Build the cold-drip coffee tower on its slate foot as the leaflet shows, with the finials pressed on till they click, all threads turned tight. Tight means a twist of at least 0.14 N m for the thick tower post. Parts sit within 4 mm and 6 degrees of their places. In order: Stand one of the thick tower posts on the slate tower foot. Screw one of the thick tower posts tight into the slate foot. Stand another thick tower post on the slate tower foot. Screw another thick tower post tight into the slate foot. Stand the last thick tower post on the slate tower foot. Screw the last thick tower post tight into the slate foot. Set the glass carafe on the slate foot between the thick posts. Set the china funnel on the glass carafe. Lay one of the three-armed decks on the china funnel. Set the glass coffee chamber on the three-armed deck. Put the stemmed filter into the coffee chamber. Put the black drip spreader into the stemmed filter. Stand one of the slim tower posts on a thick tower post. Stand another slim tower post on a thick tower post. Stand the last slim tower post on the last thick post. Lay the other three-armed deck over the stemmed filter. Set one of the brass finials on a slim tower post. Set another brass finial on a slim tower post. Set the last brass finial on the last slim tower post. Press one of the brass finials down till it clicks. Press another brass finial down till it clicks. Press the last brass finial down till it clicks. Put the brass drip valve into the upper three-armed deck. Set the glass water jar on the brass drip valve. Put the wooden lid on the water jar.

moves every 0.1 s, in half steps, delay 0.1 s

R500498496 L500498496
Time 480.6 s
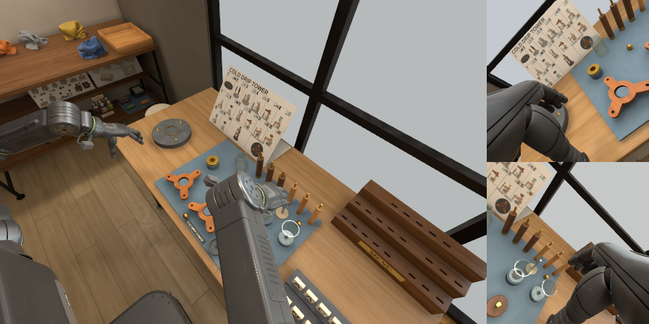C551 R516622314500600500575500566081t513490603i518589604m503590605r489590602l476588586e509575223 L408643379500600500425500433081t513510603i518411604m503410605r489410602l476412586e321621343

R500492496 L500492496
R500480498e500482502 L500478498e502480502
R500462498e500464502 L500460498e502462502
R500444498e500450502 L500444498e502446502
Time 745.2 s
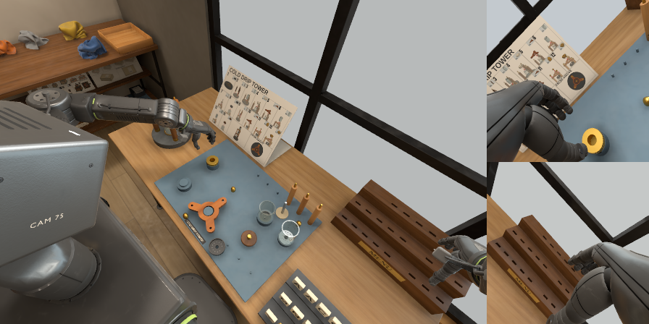C551 R608620283500600500566500575081t513490603i518589604m503590605r489590602l476588586e558590201 L475654391502600497413500450042t512488604i517434605m503434605r489433602l477431592e379601377

L597512405502540500500
L597512405500540500500
L599512405500540500500e604504527
L597512405500540500500
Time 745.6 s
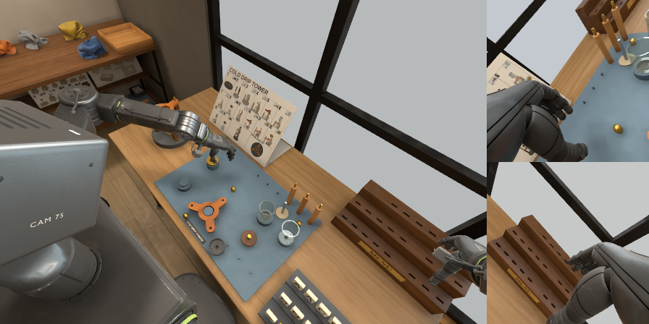C551 R608620283500600500566500575081t513490603i518589604m503590605r489590602l476588586e558590201 L492657375500600497404500473042t512488604i517434605m503434605r489433602l477431592e396602382

L597512405502540498500
L597514405502540498500
L597520405502540498500
L595526407502540500500e620514488
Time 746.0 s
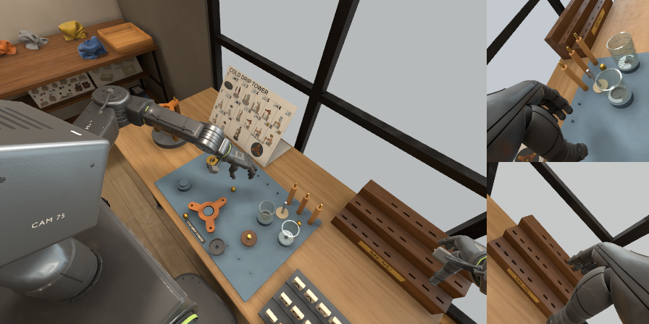C551 R608620283500600500566500575081t513490603i518589604m503590605r489590602l476588586e558590201 L510660359500600499400500497042t512488604i517434605m503434605r489433602l477431592e416604384

L591534409502540498500e620520478
L585542417502536498500e610522472
L563548437500528498500
L539548459500518498500
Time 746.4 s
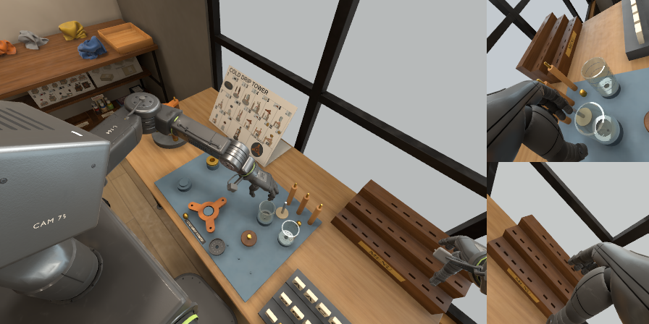C551 R608620283500600500566500575081t513490603i518589604m503590605r489590602l476588586e558590201 L525667344499600500402499519042t512488604i517434605m503434605r489433602l477431592e436608380

L518534480
hold
hold
hold
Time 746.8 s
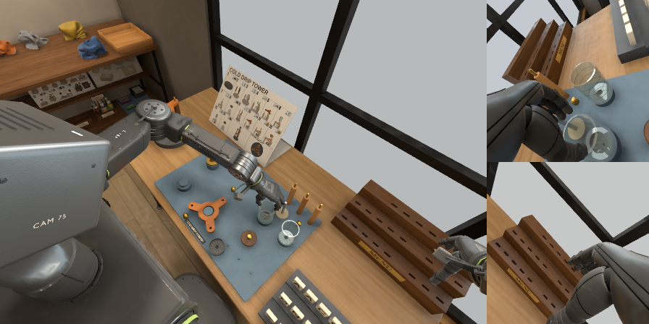C551 R608620283500600500566500575081t513490603i518589604m503590605r489590602l476588586e558590201 L528671341500600500403500523042t512488604i517434605m503434605r489433602l477431592e439611378

hold
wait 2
L496500502
hold
hold
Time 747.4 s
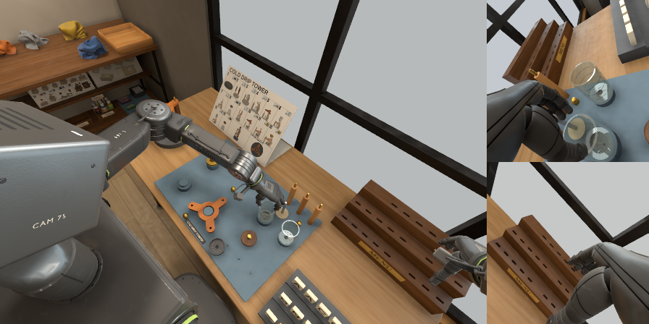C551 R608620283500600500566500575081t513490603i518589604m503590605r489590602l476588586e558590201 L528671342500600500403500523042t512488604i517434605m503434605r489433602l477431592e439611378

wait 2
Lt500502501i500497501m501498500r500501500
L496498500t500509502i501489502m501493501r501512495l501505500
Lt501516500i502485501m501485501r501528480l503522493
Lt501518498i502482498m502481500r502530464l506535477
Lt501514498m502484499r503520463l505529463
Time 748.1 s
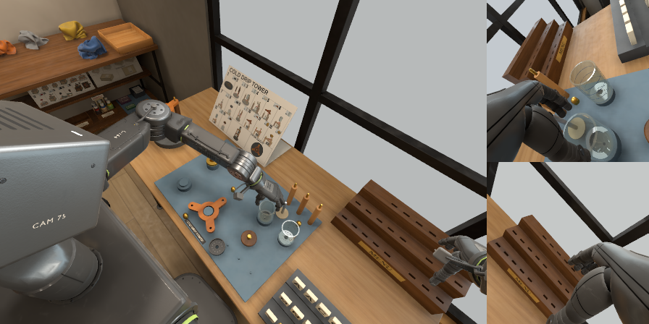C551 R608620283500600500566500575081t513490603i518589604m503590605r489590602l476588586e558590201 L528671342500600500403500523065t512500605i519420607m504423606r488455590l477447589e438611378

Lm501491499r502506474l504513466
Lr500501488
hold
Lr500500498l500499498
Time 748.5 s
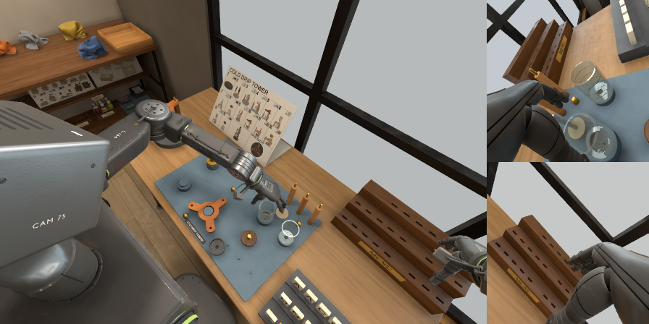C551 R608620283500600500566500575081t513490603i518589604m503590605r489590602l476588586e558590201 L528671342500600500403500523081t513511603i520411604m505411605r492467557l482468552e438611378

hold
Re500508502 L498502500t499493501i500505501m500502500l500500499
L498516502t499492501i500507501m500505500
L500534506502500500500
L502546506m500505500
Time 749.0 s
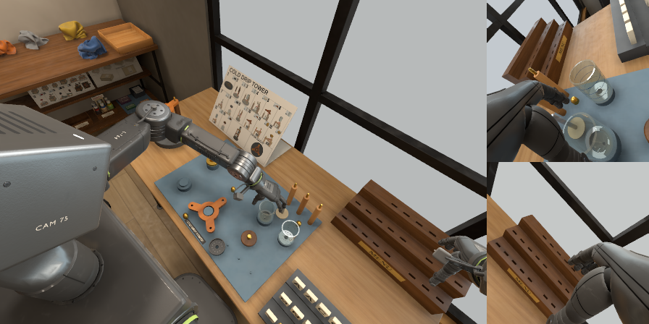C551 R608620283500600500566500575081t513490603i518589604m503590605r489590602l476588586e558591201 L528673342500600500403500523076t512504604i520417605m505414605r492467556l482467550e439613378

L500550504
L498536500
L496518500500498500500m500501500
hold
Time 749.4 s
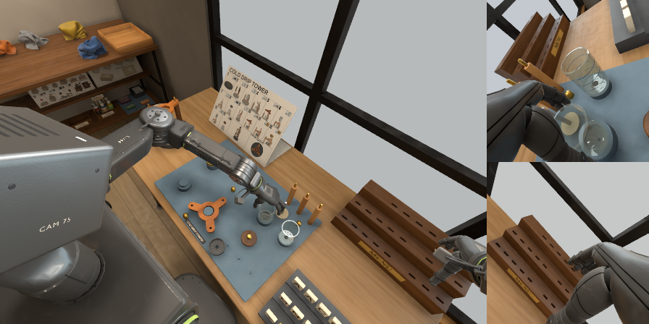C551 R608620283500600500566500575081t513490603i518589604m503590605r489590602l476588586e558591201 L528680343500600500403500523072t512503604i520418605m505418605r492467556l482467550e439617377

hold
hold
Lt500493500i500505500m500505500
hold
Lt500493500i500505500m500505500
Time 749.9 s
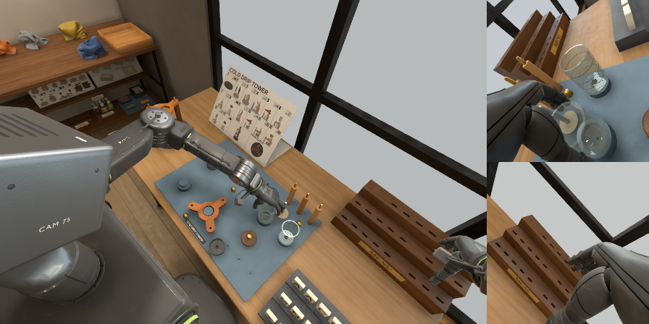C551 R608620283500600500566500575081t513490603i518589604m503590605r489590602l476588586e558591201 L528681343500600500403499522066t512500604i520421605m505420605r492467556l482467550e439617377

Lt500494500i500505500m500505500
Lt500494500i500505500m500505500
Lt500494500i500505500m500505500
Lt500499500i501500500m500505500
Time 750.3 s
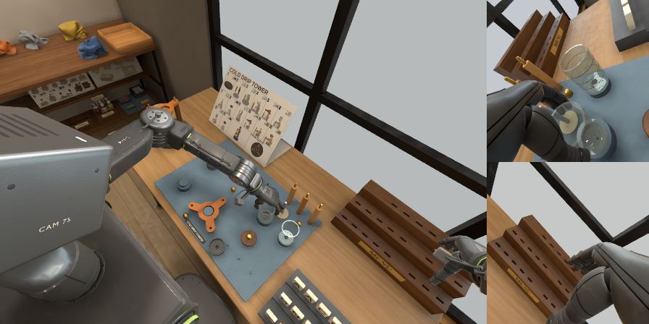C551 R608620283500600500566500575081t513490603i518589604m503590605r489590602l476588586e558591201 L528681343500600500403500522054t512493604i520427605m505427605r492467556l482467550e439617377

Lt500496500i500501500m500501500
Lt501487500i500506500m500505499r500499498l501500499
Lt501479498i499510500m500508499r500500497l501500498
Lt502477497i499511500m500510498
Li499512499m500511498r500500498l501500498
L498490498r500500498l500500498
L498470498m500511498r500500498
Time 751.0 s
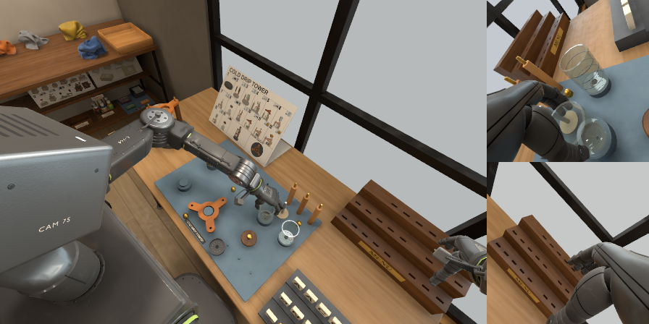C551 R608620283500600500566500575081t513490603i518589604m503590605r489590602l476588586e558591201 L528681343500600500403499522051t513491604i520427605m505428605r492466553l483467547e439617377

L496444500t501478496r500500498l500500498
L494420504e496450510
L486402512500496500500r500500498l500499498
L474390524500490500500
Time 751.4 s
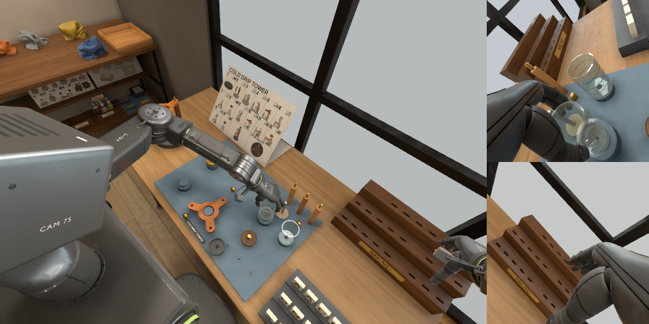C551 R608620283500600500566500575081t513490603i518589604m503590605r489590602l476588586e558591201 L528671343500600500402500522051t512491604i520428605m505428605r492466550l482467545e438610379

L457388541500484500500
L441396557500482500500t502478497r499499498l500499499
L429408569500480500500
L421420579500478502500
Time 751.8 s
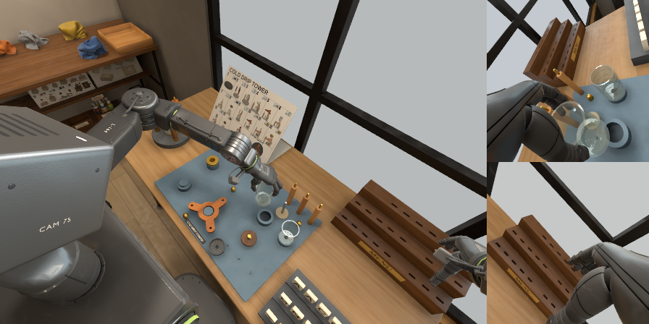C551 R608620283500600500566500575081t513490603i518589604m503590605r489590602l476588586e558591201 L521652351500600501401500513051t512491604i520428605m505428605r492466548l482466544e426600383

L415432585500476502500e402462509
L411442589500474502500
L407452591500474500500r500499499l500499499
L405456593500474500500
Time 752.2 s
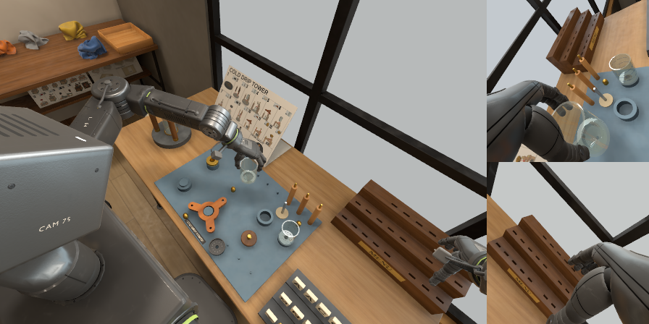C551 R608620283500600500566500575081t513490603i518589604m503590605r489590602l476588586e558591201 L506641365500600501400500499051t512492604i520428605m505428605r491466548l482465543e408595384

L403462595500474502500
L403466597500474502500
L403470597500474502500e410494477
L403472597500472500500
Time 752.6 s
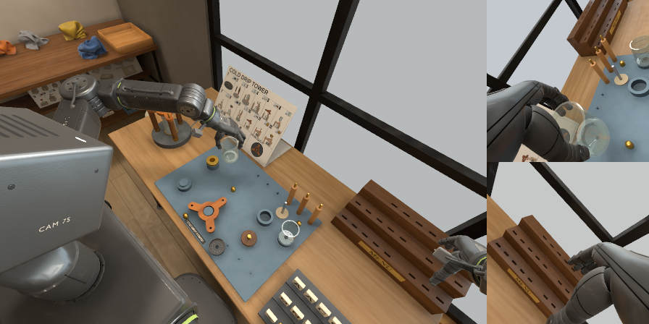C551 R608620283500600500566500575081t513490603i518589604m503590605r489590602l476588586e558591201 L490634382500600501401500483051t512492604i520428605m505428605r491465547l482465543e390595381

L403474597500472500500
L403476597500472500500
L401480597500474502500
L401482597500474502500
